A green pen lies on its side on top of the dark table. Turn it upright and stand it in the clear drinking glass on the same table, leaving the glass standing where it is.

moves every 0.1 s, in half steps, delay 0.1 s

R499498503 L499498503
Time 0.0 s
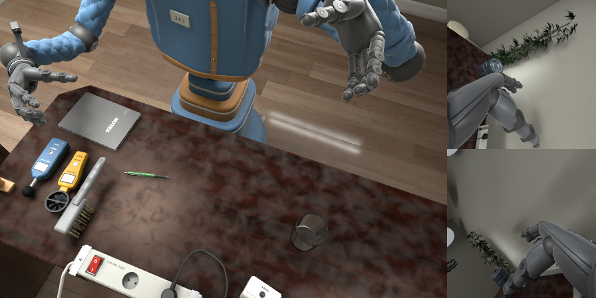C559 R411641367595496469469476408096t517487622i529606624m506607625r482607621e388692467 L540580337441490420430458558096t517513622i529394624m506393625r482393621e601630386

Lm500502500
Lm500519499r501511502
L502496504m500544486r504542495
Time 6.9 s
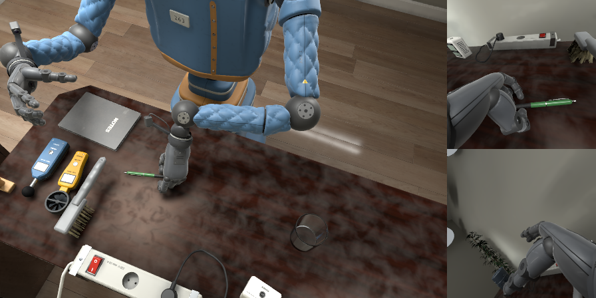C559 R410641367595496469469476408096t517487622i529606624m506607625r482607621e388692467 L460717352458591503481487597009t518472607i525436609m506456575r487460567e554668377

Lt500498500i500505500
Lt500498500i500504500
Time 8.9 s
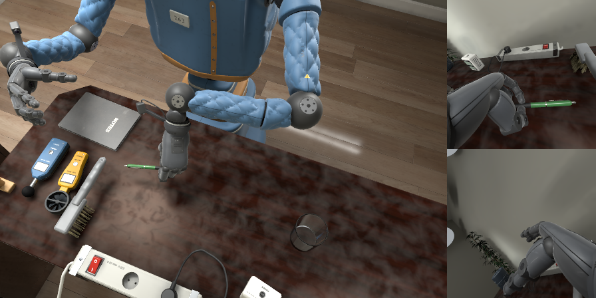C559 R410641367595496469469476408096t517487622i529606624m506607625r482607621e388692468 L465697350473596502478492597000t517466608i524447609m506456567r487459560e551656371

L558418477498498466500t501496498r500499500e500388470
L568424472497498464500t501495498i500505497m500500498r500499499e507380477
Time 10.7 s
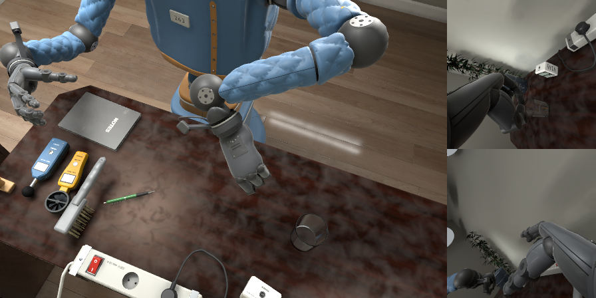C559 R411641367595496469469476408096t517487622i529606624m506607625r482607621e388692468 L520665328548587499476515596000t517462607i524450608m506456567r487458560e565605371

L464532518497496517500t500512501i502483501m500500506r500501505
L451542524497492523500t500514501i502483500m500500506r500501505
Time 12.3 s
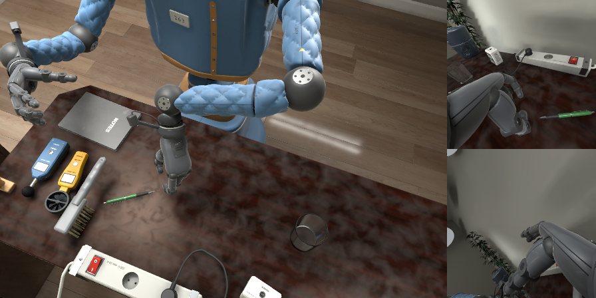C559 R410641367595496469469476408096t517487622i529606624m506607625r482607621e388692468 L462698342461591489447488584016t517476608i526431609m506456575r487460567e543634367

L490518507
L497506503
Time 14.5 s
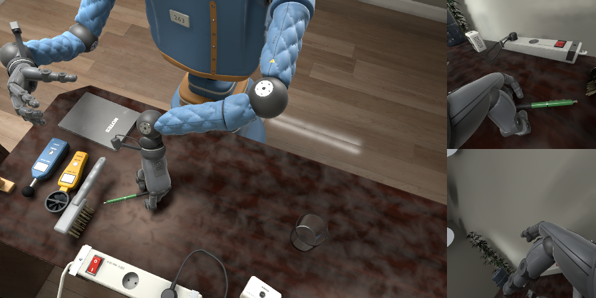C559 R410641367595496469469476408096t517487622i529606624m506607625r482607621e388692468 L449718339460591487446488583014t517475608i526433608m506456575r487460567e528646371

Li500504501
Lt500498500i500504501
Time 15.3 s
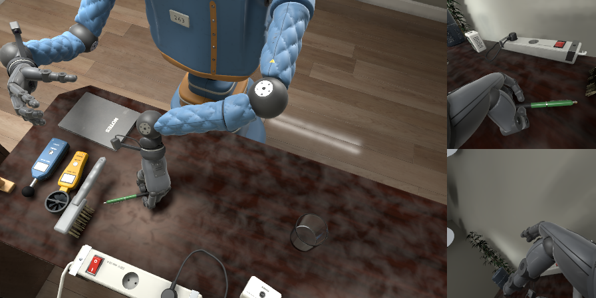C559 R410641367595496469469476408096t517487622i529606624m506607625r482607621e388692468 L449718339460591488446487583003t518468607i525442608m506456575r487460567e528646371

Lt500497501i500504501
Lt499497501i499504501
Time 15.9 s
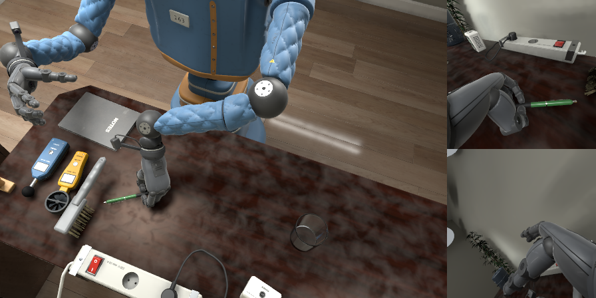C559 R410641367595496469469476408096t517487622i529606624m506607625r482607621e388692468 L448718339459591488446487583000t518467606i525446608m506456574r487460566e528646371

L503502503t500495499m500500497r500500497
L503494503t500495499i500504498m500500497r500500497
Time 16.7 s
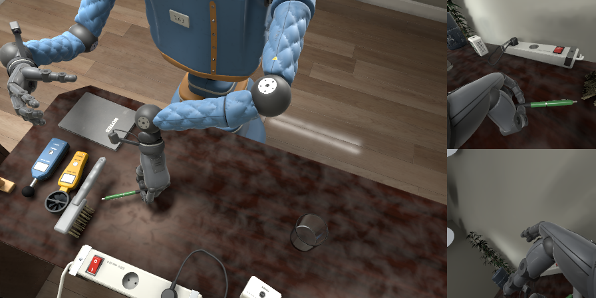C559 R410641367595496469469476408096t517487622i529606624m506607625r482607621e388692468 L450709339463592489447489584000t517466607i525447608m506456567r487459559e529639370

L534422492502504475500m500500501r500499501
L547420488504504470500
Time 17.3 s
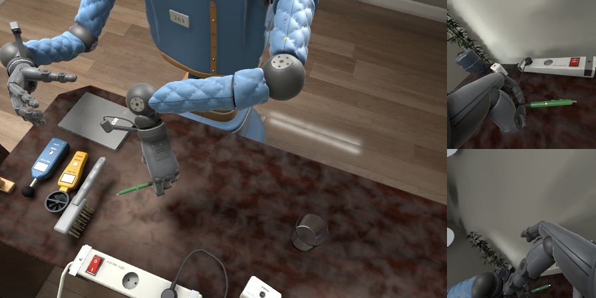C559 R410641367595496469469476408096t517487622i529606624m506607625r482607621e388692468 L467685334495600494451503587000t518466607i525446608m506456567r487458560e535621368

L584448478505504467500i500502499
L585454480505504467500
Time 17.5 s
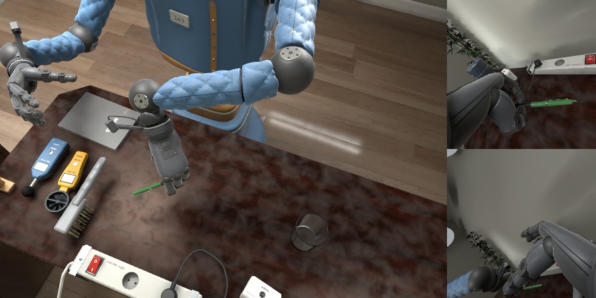C559 R410641367595496469469476408096t517487622i529606624m506607625r482607621e388692468 L476679332508600495453508588000t518466607i525446609m506456566r487458559e539617368

L587458479503506468500m500500501r500500501e531450506
L591460477503506468500e532450508
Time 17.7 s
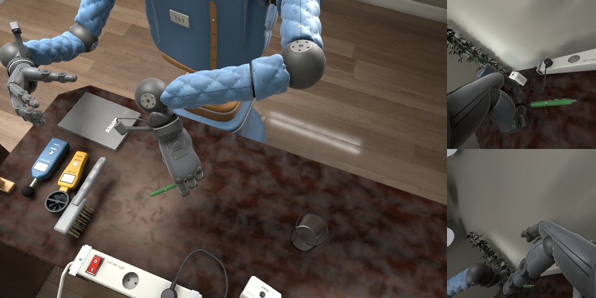C559 R410641367595496469469476408096t517487622i529606624m506607625r482607621e388692468 L486674330520598497456512589000t518466607i525446609m506456566r487458559e542611368

L591464477504504470500e534464507
L592470477504504470500i500503498
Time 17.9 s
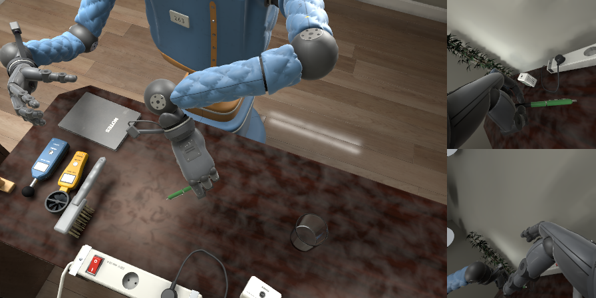C559 R410641367595496469469476408096t517487622i529606624m506607625r482607621e388691468 L496670327531595497460516590000t518466607i525446609m506456567r487458560e547607369

L592472477502504471500i500502499
L592474477503504472500
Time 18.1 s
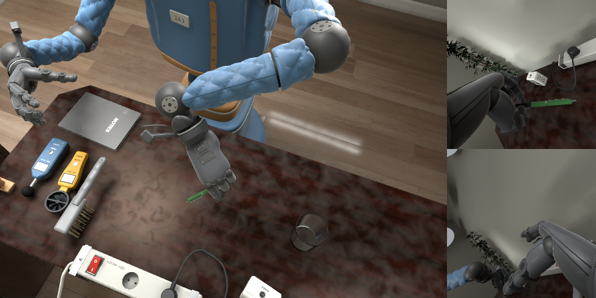C559 R410641367595496469469476408096t517487622i529606624m506607625r482607621e388692468 L507667324542591498463519591000t518466607i525447608m506456567r487458560e552605370

L595478478503504472500
L594480476503504472500
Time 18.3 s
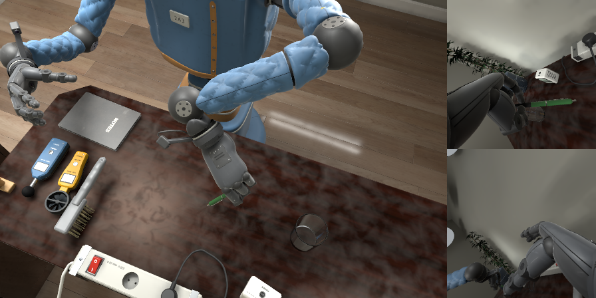C559 R410641367595496469469476408096t517487622i529606624m506607625r482607621e388692468 L517664321551586499467521592000t518466607i525446609m506456567r487458560e557603371

L594482476503504472500
L595486478503506472500
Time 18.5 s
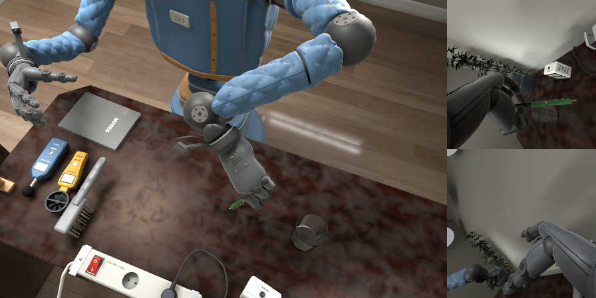C559 R410641367595496469469476408096t517487622i529606624m506607625r482607621e388692468 L528662318560580499471523593000t518466607i525446609m506456567r487458560e562602372

L597490477503506472500i500503498m500500499r500500499e545506508
L597492477503504472500i500502499e543512507
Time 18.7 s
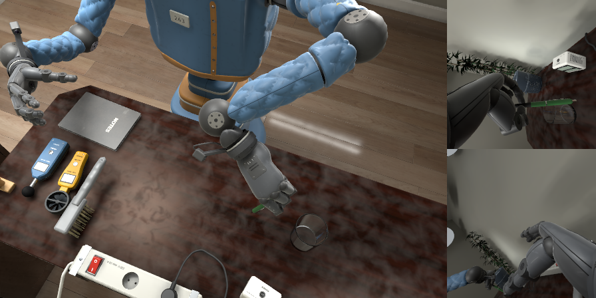C559 R410641367595496469469476408096t517487622i529606624m506607625r482607621e388692468 L539661315568574498476525594000t518466607i525446609m506456567r487458560e568602373

L594496476503504472500
L583498481502504475500i500503499
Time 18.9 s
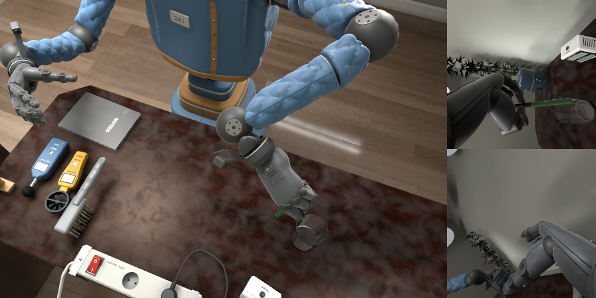C559 R410641367595496469469476408096t517487622i529606624m506607625r482607621e388692467 L550660312575566498480526594000t518466607i525446609m506456566r487458559e573603374

L572502484502504479500i500502499
L553504487501502488500
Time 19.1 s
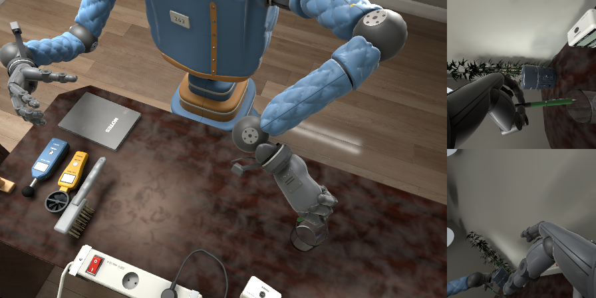C559 R411641367595496469469476408096t517487622i529606624m506607625r482607621e388692467 L559660310581559497484527595000t518466607i525447609m506456566r487458559e576604375

L536504493m500500501r500500501
L519502498499500498500
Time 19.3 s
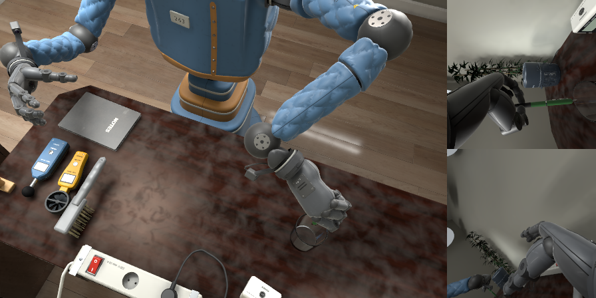C559 R411641367595496469469476408096t517487622i529606624m506607625r482607621e388692467 L564661308583556497485527595000t518466607i525446609m506456566r487458559e578604376

hold
hold
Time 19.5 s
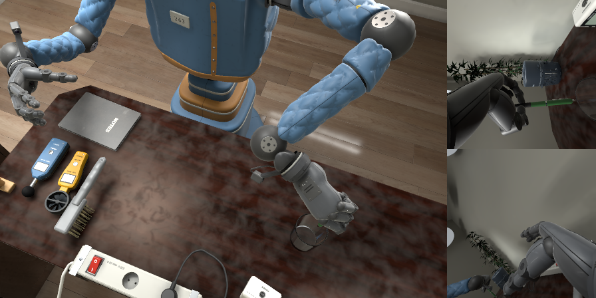C559 R411641367595496469469476408096t517487622i529606624m506607625r482607621e388692467 L566662308583556497485527595000t518466607i525446609m506456567r487458560e579604376

hold
hold
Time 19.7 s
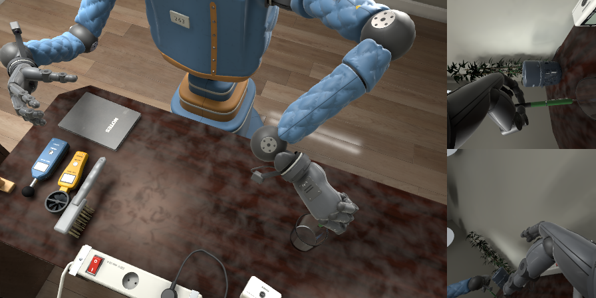C559 R411641367595496469469476408096t517487622i529606624m506607625r482607621e388692467 L566662308583556497485527595000t518466607i525446609m506456567r487458560e578604376

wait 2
L497498503
hold
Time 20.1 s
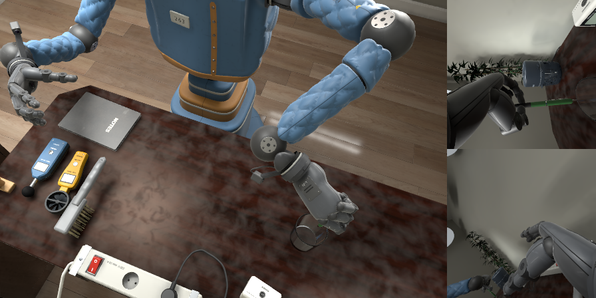C559 R411641367595496469469476408096t517487622i529606624m506607625r482607621e388692467 L565662308583556497485527595000t518466607i525446609m506456567r487458560e578604376

hold
hold
L505506502
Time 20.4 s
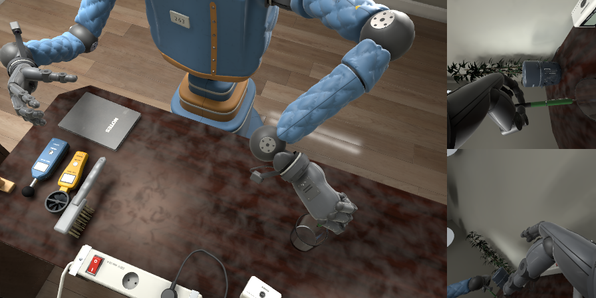C559 R411641367595496469469476408096t517487622i529606624m506607625r482607621e388692467 L565662308583556497485527595000t518466607i525446609m506456567r487458560e578604376

L510520502498500501500
L508542503
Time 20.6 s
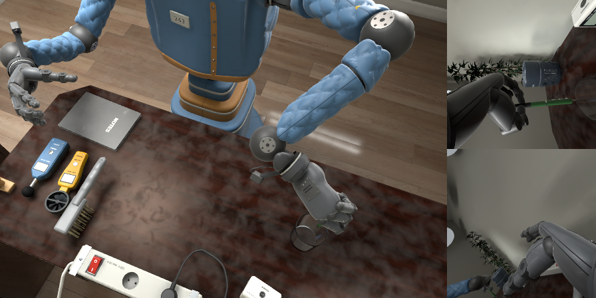C559 R411641367595496469469476408096t517487622i529606624m506607625r482607621e388692467 L566662308583556497485527595000t518466607i525446609m506456567r487458560e578605376

L503560503e496548486
L501568502e494552485
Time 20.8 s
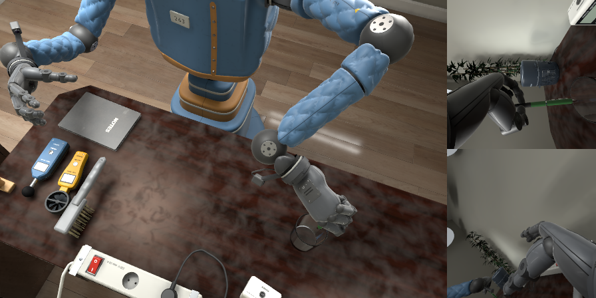C559 R411641367595496469469476408096t517487622i529606624m506607625r482607621e388692467 L566669308583556497485528595000t518466607i525446609m506456567r487458560e578610374

L503566503e485544485
L499552503498500501500
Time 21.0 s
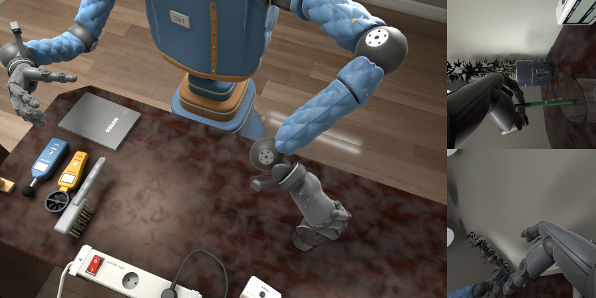C559 R411641367595496469469476408096t517487622i529606624m506607625r482607621e388691468 L567677308583556497485527595000t518466607i525446609m506456567r487458560e577615373

L499540503
L499524503
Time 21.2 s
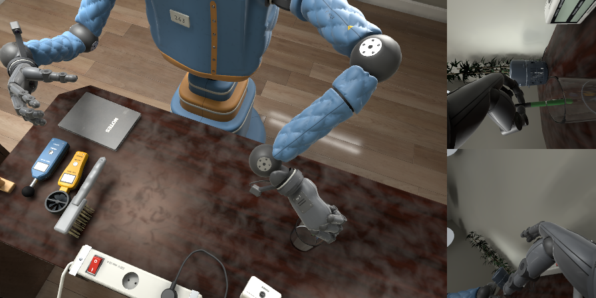C559 R411641367595496469469476408096t517487622i529606624m506607625r482607621e388692468 L567683308583556497485528595000t518466607i525446609m506456567r487458560e576617372

L501518502
L501512502
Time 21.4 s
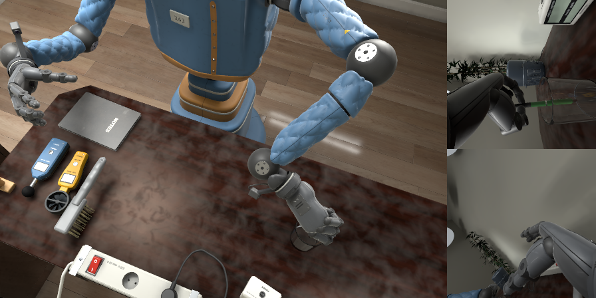C559 R411641367595496469469476408096t517487622i529606624m506607625r482607621e388692468 L567685308583556497484528595000t518466607i525446609m506456567r487458560e575619372

L501506502
hold
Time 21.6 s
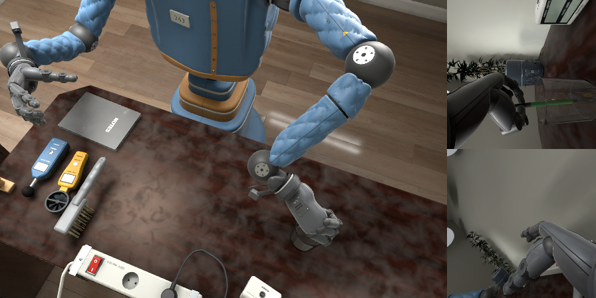C559 R411641367595496469469476408096t517487622i529606624m506607625r482607621e388692468 L567687308583556497485528595000t518466607i525446609m506456567r487458560e575619371

L499498503
hold
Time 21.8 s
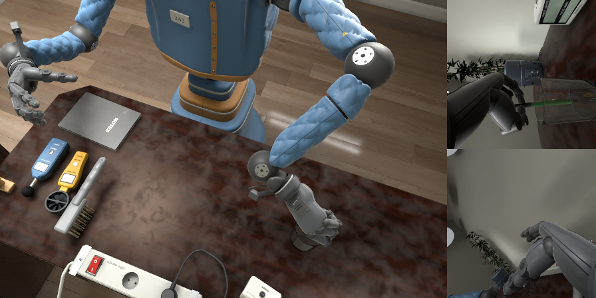C559 R411641367595496469469476408096t517487622i529606624m506607625r482607621e388692468 L567687308583556497485528595000t518466607i525446609m506456567r487458560e575619371

hold
Lt501498499
Lt500499500i500501500
Lt500501500i500499500
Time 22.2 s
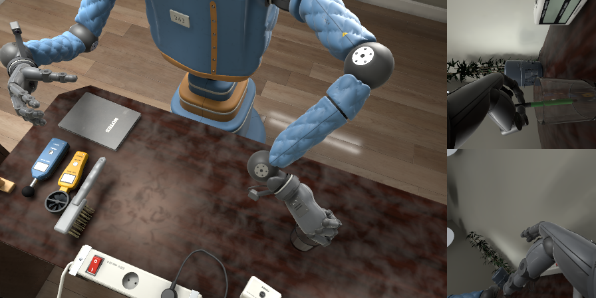C559 R411641367595496469469476408096t517487622i529606624m506607625r482607621e388692468 L567687308583556497485528595000t518466607i525446609m506456567r487458560e575619371

Lt500502500i500498500
Lt500502500i500498500
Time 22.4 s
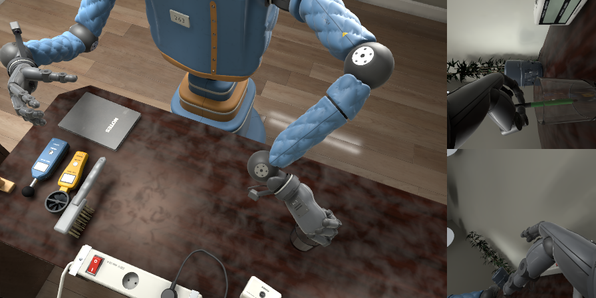C559 R411641367595496469469476408096t517487622i529606624m506607625r482607621e388692468 L567687308583556497485528595000t518467608i525445609m506456567r487458560e575619371

Lt500503500i500497500
Lt500505500i501492500m500500502r500501502
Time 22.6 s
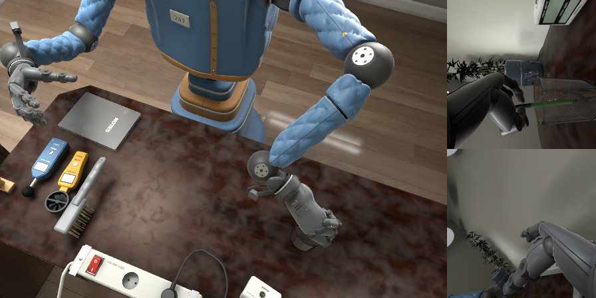C559 R411641367595496469469476408096t517487622i529606624m506607625r482607621e388692468 L567687308583556497485528595002t518468608i525444609m506456567r487458560e575619371

Lt500510500i501487500m500500505r500501504
Lt500514501i502484500m500500506r500501505
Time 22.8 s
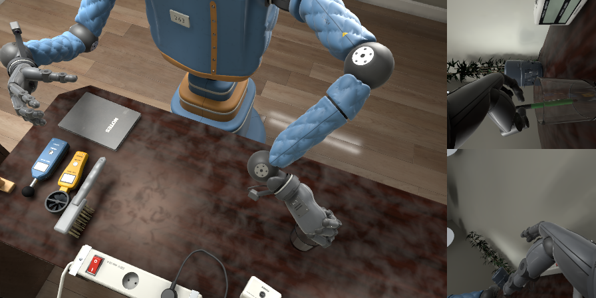C559 R411641367595496469469476408096t517487622i529606624m506607625r482607621e388692468 L567687308583556497485528595009t518472607i525438609m506456569r487459562e575619371

Lt500515505i502482503m500500505r500500504
Lt499513506i501486505r500500503
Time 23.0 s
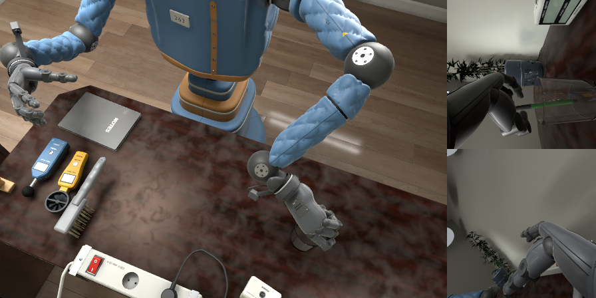C559 R411641367595496469469476408096t517487622i529606624m506607625r482607621e388692468 L567687308583556497485528595024t518482609i526427610m506456573r487460565e575619371

Lt500507503
Li500497502m500500501
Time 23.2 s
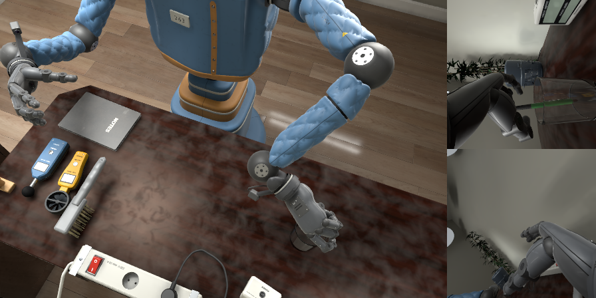C559 R411641367595496469469476408096t517487622i529606624m506607625r482607621e388692468 L567687308583556497485528595033t517487612i527420613m506456574r487459566e575619371

hold
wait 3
L497490503
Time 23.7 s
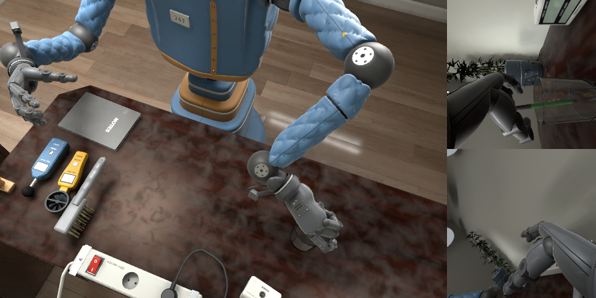C559 R411641367595496469469476408096t517487622i529606624m506607625r482607621e388692468 L567687308583556497485528595035t517489612i527419614m506456575r487459566e575619371

L495482502
L488472503
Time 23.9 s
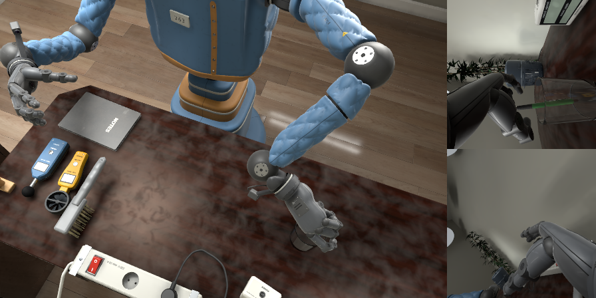C559 R411641367595496469469476408096t517487622i529606624m506607625r482607621e388692468 L566686308583556497485528595035t517489612i527419614m506456575r487459566e575619371

L482462504
L473446503
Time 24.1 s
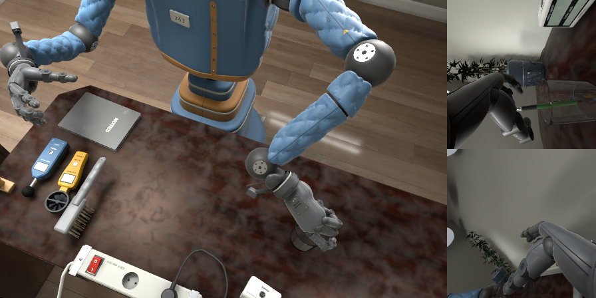C559 R411641367595496469469476408096t517487622i529606624m506607625r482607621e388692468 L564682308583556497485528595035t517489612i527419614m506456575r487459566e575617372

L469432503
L464424503
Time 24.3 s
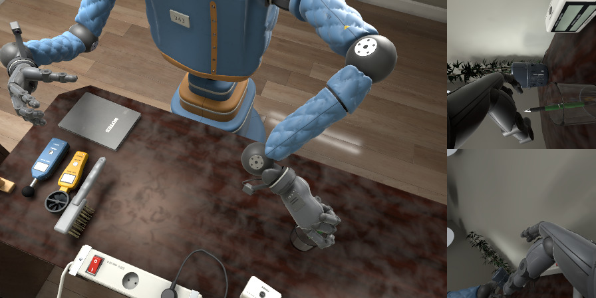C559 R411641367595496469469476408096t517487622i529606624m506607625r482607621e388692468 L561675308583556497485528595035t517489612i527419614m506456575r487459566e574613372

L464424503
L469432503
